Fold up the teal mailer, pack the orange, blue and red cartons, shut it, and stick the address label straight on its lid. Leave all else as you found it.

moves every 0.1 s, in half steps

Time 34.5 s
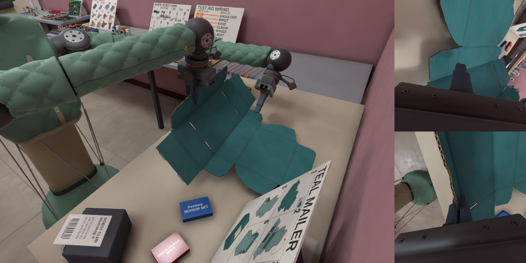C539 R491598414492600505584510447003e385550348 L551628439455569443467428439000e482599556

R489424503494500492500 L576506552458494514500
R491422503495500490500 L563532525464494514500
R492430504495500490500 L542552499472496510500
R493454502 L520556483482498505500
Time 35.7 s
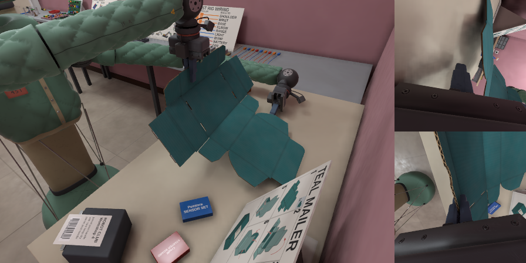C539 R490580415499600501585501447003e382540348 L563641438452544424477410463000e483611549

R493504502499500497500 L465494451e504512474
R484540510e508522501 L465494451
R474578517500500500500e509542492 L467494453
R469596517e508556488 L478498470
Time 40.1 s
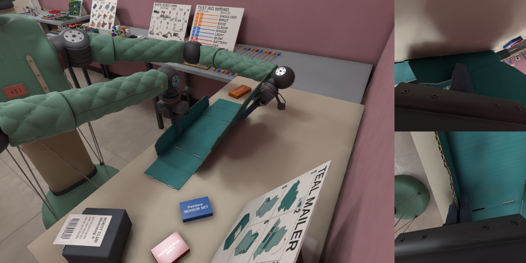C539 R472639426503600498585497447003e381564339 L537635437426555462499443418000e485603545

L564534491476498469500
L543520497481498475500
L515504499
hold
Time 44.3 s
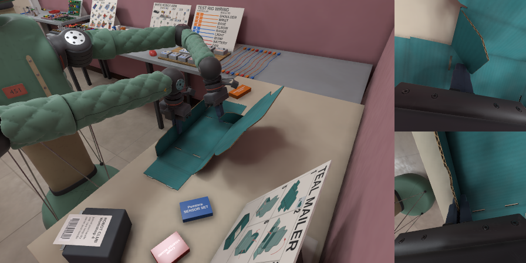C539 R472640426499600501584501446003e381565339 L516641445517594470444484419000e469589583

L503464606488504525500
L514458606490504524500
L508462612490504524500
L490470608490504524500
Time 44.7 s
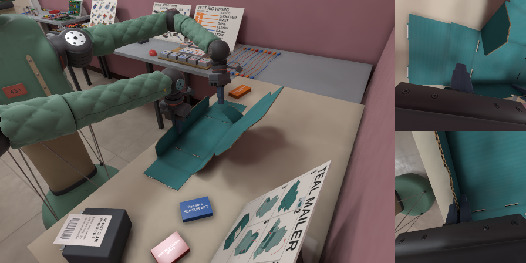C539 R472640426499600501584501446003e381565339 L517634469499592461446467423000e456573600

L464480598489506526500
L437496572489506526500e452456539
L418512532492504525500e469480526
L410522494493504523500
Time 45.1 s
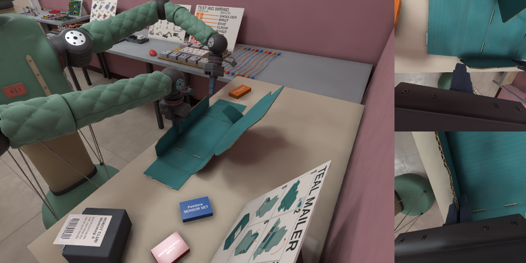C539 R472640426500600501584501446003e381565339 L505633484481587455451452428000e443561610

L423526466493504521500
L447522456494504517500
L506512462497502510500
L557502474
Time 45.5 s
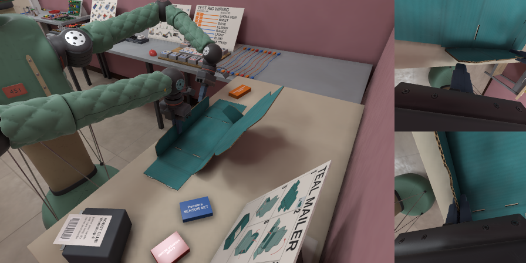C539 R472640426499600501584501446003e381565339 L496638476470582452456443431000e447565608

L566498473
L550496462
L530496447
R496502501498498499500 L517496436502500501500
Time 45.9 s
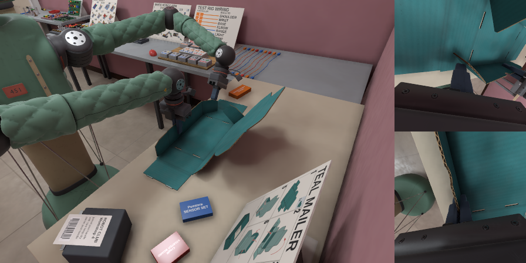C539 R472640426499600501584501446003e381565339 L508638468469582452456443431000e456574600

L498496436
L483496442501500503500
L470496450
L466496462502500501500
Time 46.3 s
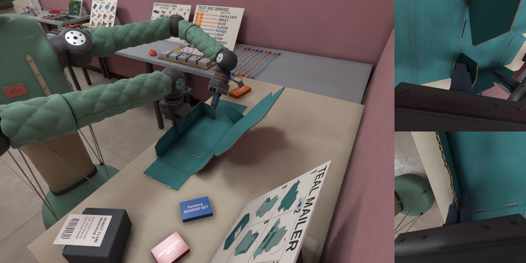C539 R472640426500600501584501446003e381565339 L505639455467582453457443430000e463582592

L461496472501498503500
L457496482
L461496491501500503500
L463496497
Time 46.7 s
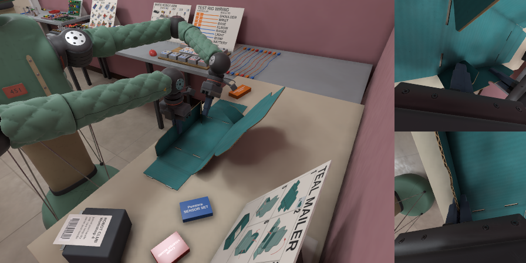C539 R472640426500600501584500446003e381565339 L497638451466582454458443429000e464582591

L473496500
L482494503501500498500
R496500501 L506474508509500490500
R496498501 L530452512520500483500
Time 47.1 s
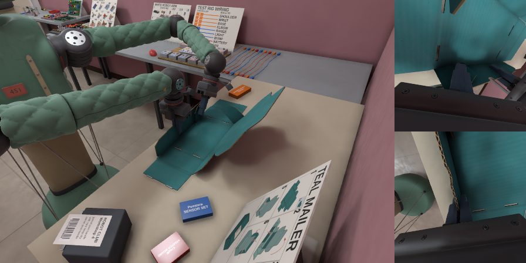C539 R472640426500600500584500446003e381565339 L495637452469584456457446428000e463582592

L551438512531502476500
L565438508536502472516
L578446494538500468500e554532417
L583456477538500468540
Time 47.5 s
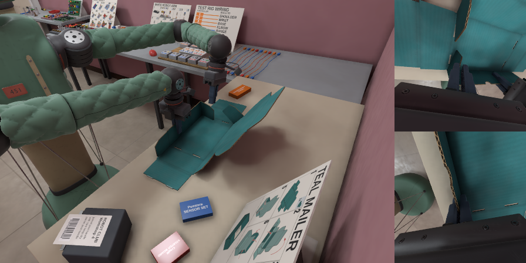C539 R472640426500600500584500446003e381565339 L509625453486597479448475418015e471586581

L576466466534500473500
L557478466528500480500
R497498501 L530488480517500487500
L508494494
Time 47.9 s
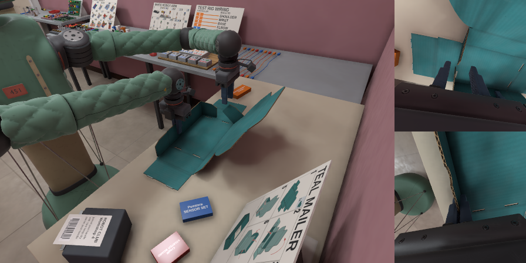C539 R472640426499600500584501447003e382564339 L522620447501600499447500416040e480591564

hold
hold
L501524496506502508500
L502550492512502516496
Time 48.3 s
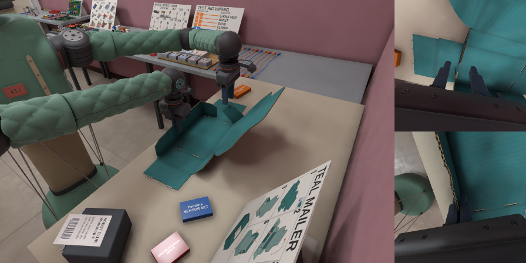C539 R472640426500600500585500447003e381564339 L522622447499600501446501416040e481592562

L500564494511500518500
L498562499508500513486
L495550503504500506500
L493536502502500501474
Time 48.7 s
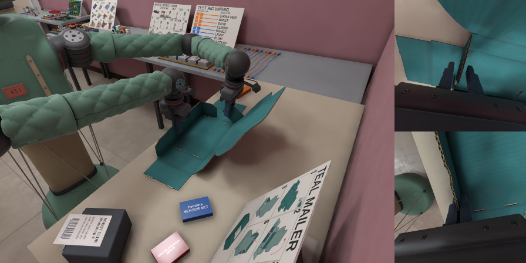C539 R472640426499600500585501447003e382564339 L523636446489599508446500416026e482596559

L496516501500500500500
hold
L497500501
L497500501499500496500
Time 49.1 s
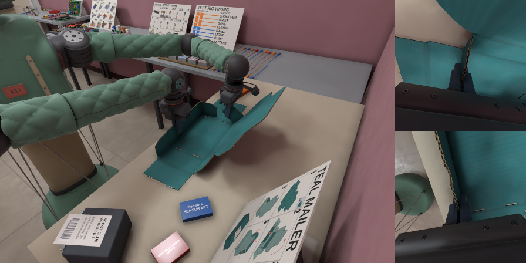C539 R472640426500600500585500447003e382564339 L522638446488599507446500416002e482597559

L494504504492500485500
L492508506483500474500e481488544
L491510508481500469500e476484553
L491510508481500469500
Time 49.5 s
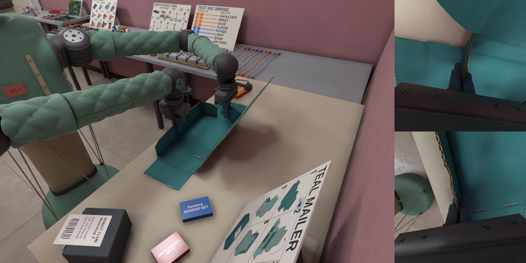C539 R472640426500600500585500447003e382564339 L521640447506600496446500416002e477594568

L492512506481500467500
L494512506481500467500
L494514506479500466500
L494512504481500469500
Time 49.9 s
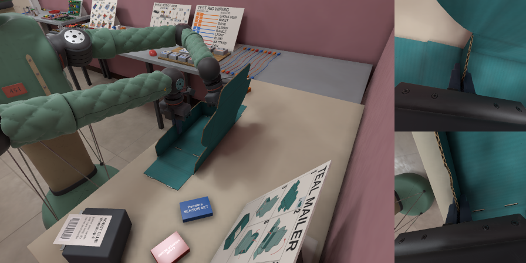C539 R472640426500600500585500447003e382564339 L520642448531593480446500416002e471589581

L497508503488500479500
L497504501494500487500
L497502501496498492500
L497502501497498495500
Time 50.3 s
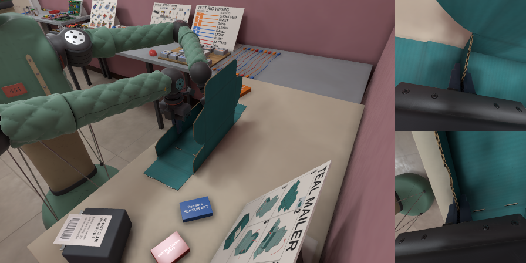C539 R472640426500600500585500447003e382564339 L519644448542586473446500416002e468587585

L499502502
L499506502
L499508502
L499510502
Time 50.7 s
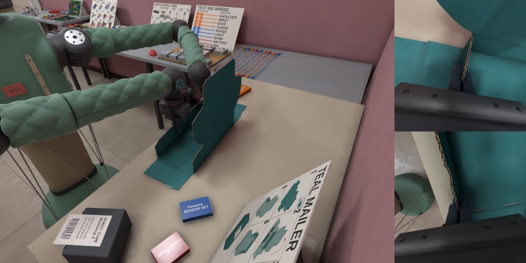C539 R472640426500600500585500447003e382564339 L519644448543586472446500416002e467587586

hold
hold
R498498499
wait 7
R498498499500500500513
hold
hold
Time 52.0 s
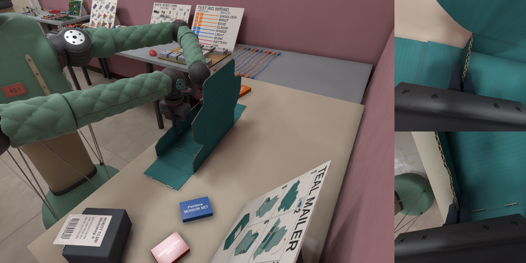C539 R472640426500600500584500447011e382564340 L519644448543586472445500416002e467587586

hold
R497488501
R496460501500502500500
R490434497503508499500
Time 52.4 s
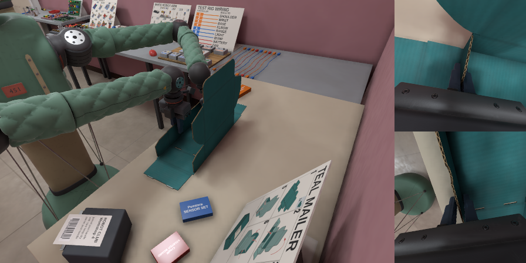C539 R472636426499600500584501446016e381563339 L519644448543586472445500416002e467587586

R480426491508522496500e476474476
R466436483515540494500e460480455
R452456472521558492500
R443476467530572493500
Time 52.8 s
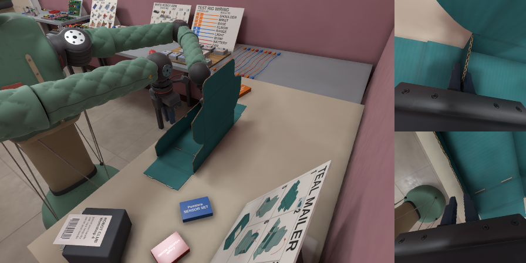C539 R465623422505599510565504424016e372558329 L519644448543586472445500416002e467587586

R439494468535576497500e423536420
R440508470536576499493e421542426
R445522476537574503500e423556433
R452534480540572507491e425568440
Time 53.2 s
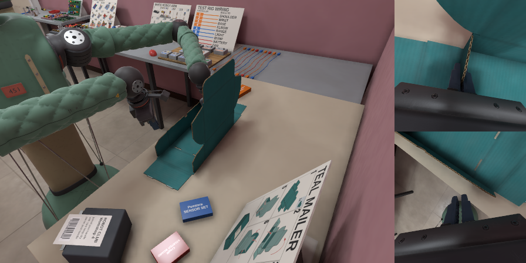C539 R453625415518594529514527405007e353566311 L519644448543586472446500416002e467587586

R465544484543572510500e434576451 Le505510491
R482548490544568512500e446582466
R501546498540556513500e466574481
R510538503530542512500e485558493
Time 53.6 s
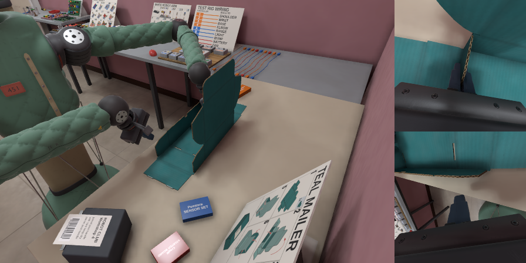C539 R449635413529584546465554423000e341580302 L519644448543586472445500416002e467587586

R508522502517524507500e494538498
Re501520503
hold
hold
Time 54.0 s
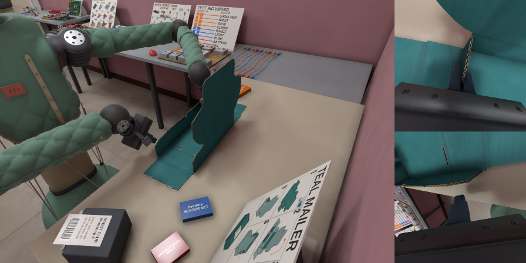C539 R450638413531582549456558431000e340585302 L519644448543586472445500416002e467587586

R521496461
R544496428e496510499
R552498437
R553498467
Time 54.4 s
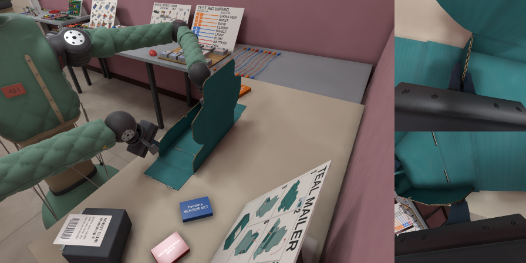C539 R458638403531582549456558431000e339586302 L519644448543586472446500416002e467587586

R562498491
R565498508500500500500 L497510501500500500500
R557498525e559504538
R547496536501500503500
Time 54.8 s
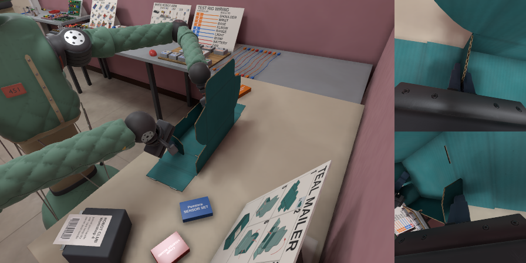C539 R471638404530582549456558431000e349587308 L519644448543586472446500416002e467587586

R532496544 L498508499
R519496544502502501500
R509496545502502501500
R498496544502500501500
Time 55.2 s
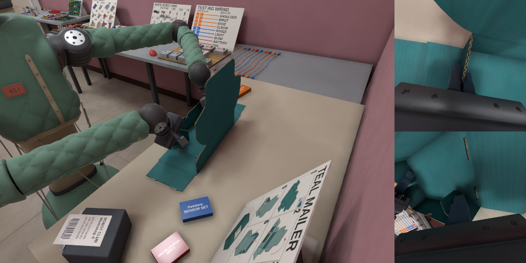C539 R477638413529582550454558432000e357588314 L519644448543586472446500416002e467587586

R491498541e522502518
R488498532502500501500
R486496523
hold
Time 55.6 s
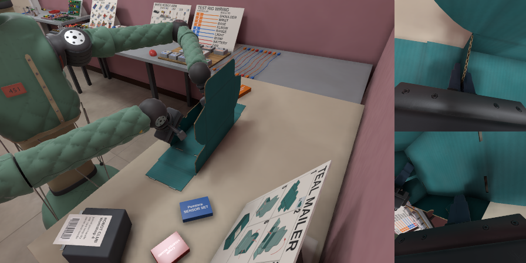C539 R475638421528581551454558433000e359587316 L519644448543586472446500416002e467587586

R501492477501500503500
R512488443505500504500
R509478415510502503500
R501468399510502503500e462512473
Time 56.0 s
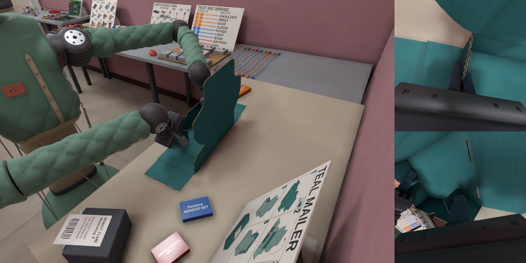C539 R477636410527580554452559435000e355589313 L519644448543586472446500416002e467587586

R495458393510500503500e461506472
R495454393511500504500e464506476
R512458399511502504500
R535464404509502505500
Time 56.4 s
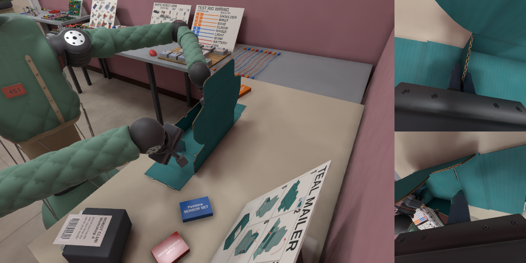C539 R478627386525576560450563441000e347590307 L519644448543586472446500416002e467587586

R558478424509500505500
R578492441510500503500e563514546
R579518477510502503500e574522558
R570536510510502503500e570534563
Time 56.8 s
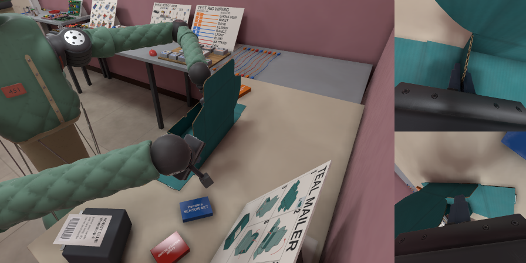C539 R493626374522572566448566446000e357592314 L519644448543586472446500416002e467587586

R548548532507502504500e557540556
R523546539504502501500e536532537
R496528524496500492500
R475508507489500482500
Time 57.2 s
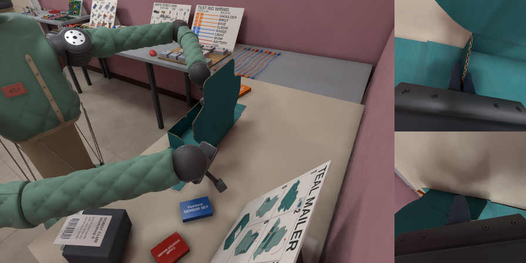C539 R500635380522570567447567447000e362598320 L519644448543586472446500416002e467587586

R452496505479500468500
R436498515474500458500
R440496531473500460500
R450498543475500467500e459480470
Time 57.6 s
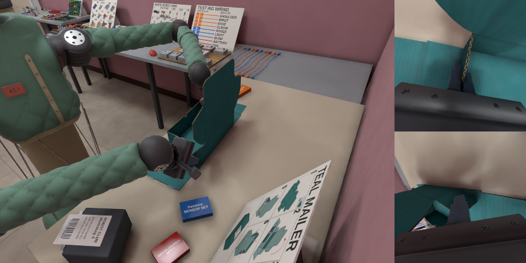C539 R488635383543572554467569435000e347596308 L519644448543586472445500416002e467587586

R467502557477502480500e496468492
R481506565478502491500e524462510
R500508565478502497500e546464526
R515508557478504497500e558466536
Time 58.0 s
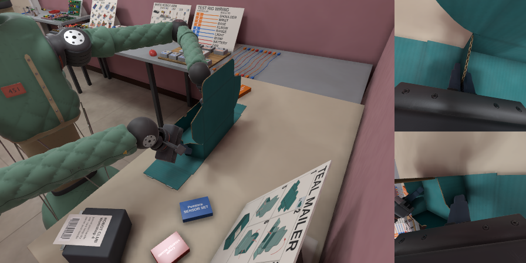C539 R484637397551576541472559424000e349587308 L519644448543586472445500416002e467587586

R524506548478506497500e562464541
R531502535477508499500
R536500524477508501500
R537498516477508501500
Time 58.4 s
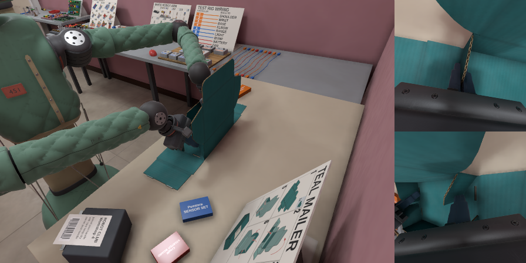C539 R491638405554581524469546417000e361578317 L519644448543586472445500416002e467587586

R533496509479506500500 L500508500501498498500
R525496502485506499500
R513496500
hold
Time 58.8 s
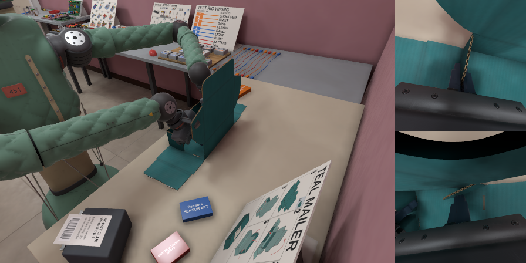C539 R497638406555583513465536414000e368574323 L519644448543586472445500416002e467587586

hold
R498496499498500499500
hold
hold
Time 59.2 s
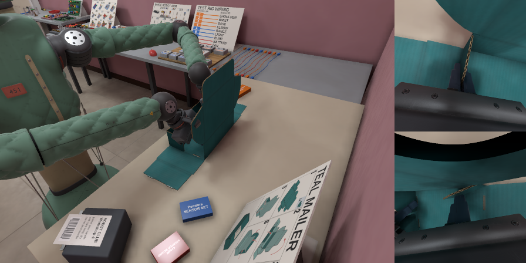C539 R497638406555583512465536413000e368573323 L519644448543586472445500416002e467587586

R503498499498500499500
R503494499
R487468496506500500500e494494494
R465442491516498501500e468490471
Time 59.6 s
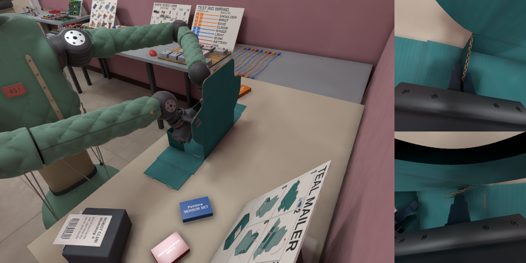C539 R497636406555583513465537414000e367572322 L519644448543586472446500416002e467587586

R438434478525496502500
R416442467530496504500
R399464455532496504500e400540426
R390490450534494505500e391556429
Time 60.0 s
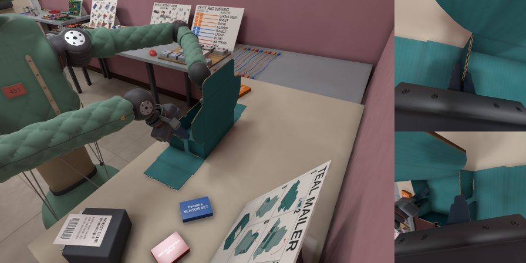C539 R480625399552579531466553422000e349575307 L519644448543586472446500416002e467587586

R390506445534492505500e384566435
R390518437534492507500
R401528428533492509500
R418536423531494508500 L500508500498498499500
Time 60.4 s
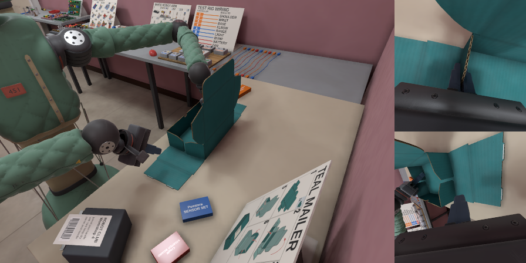C539 R458628384546571552467569436000e322590294 L519644448543586472446500416002e467587586

R437538429527494507500e415578483 L501506503492498504500
R451530442522494505500e439560493 L501502503484500510500
R473516468511496504500 L501502503479500512500
R492504493 L499502502479498512500
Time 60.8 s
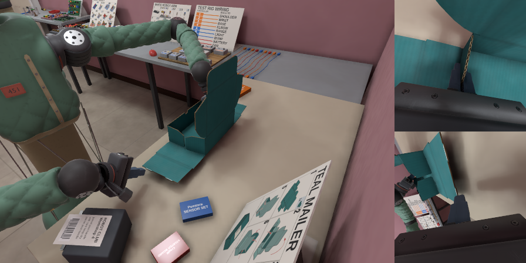C539 R447635372542564565466577446000e307602291 L519644448537585464446489417002e465584590

R512502521 L499502502485498508500
R524504537
R528504545
R529496547e550498514 L499502497501500498500
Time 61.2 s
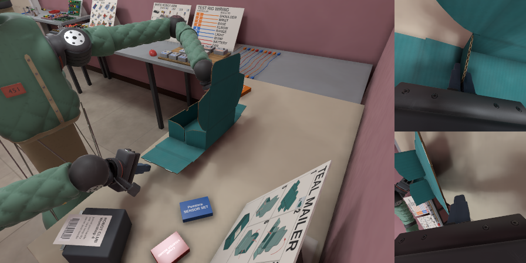C539 R452636379541564565466577446000e313603293 L519644448535585459447482417002e464583591

R528468545e549482512 L499502497509500492500
R526440544497500501500e555468513 L499502497517500487500
R524436543479500514500e579452523 L497504497517500487500
R527440547457500528500e619430543 L497504497517500487500
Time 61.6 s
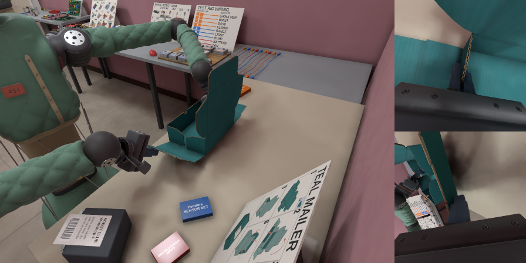C539 R458627389538570560462571441000e326595296 L519644448539586468446493416003e466586588

R531446552444500537500e640400560 L498508499512500489500
R535454553439500539517e652368583 L498510499e509518484
R537462548439500539500 Le508506490
R537474535442500536537
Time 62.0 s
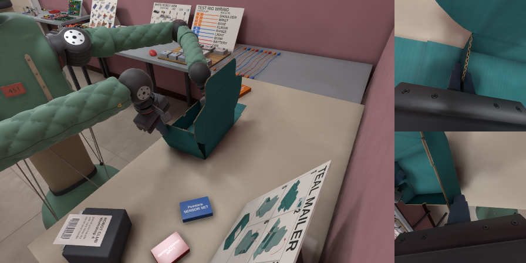C539 R466617400514596523449527419008e356568313 L519644448543586472446500416002e467586586

R533484521455500528500 L498510499
R529490507472502514531
R523496499484502499500
R523500499487500487513
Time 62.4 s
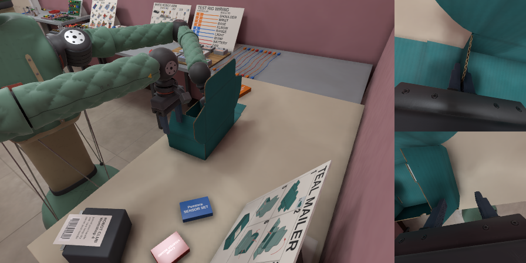C539 R473616403502600499446501416060e370556327 L519644448543586473446500416002e467586586

R527512507489500482500
R532522517487500481500
R534536519487500481500e525502527
R532546517488500479500e524508524
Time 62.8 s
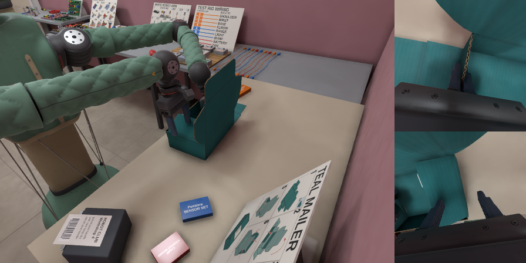C539 R480621406515598491447500415070e374554331 L519644448543586473446500416002e467587586

R528548505486500479500e518520516
R522552497486502479485e513524511
R516550488488502479500e512524508
R511548485487500481471e506522502
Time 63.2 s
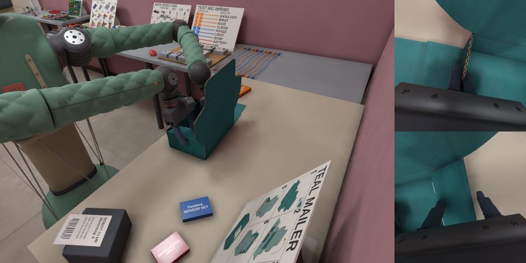C539 R485632406530593481446501416056e376557333 L519644448543586473446500416002e467587586

R506542477487500481500e503520499
R502536473487500481477e497512495
R497514478487500487500
R501500503501500498507 L498496499
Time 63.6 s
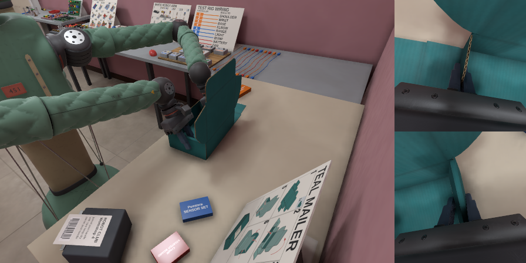C539 R486637402538589476447500415023e375558332 L519644448543586473446500416002e467586586

hold
hold
hold
hold
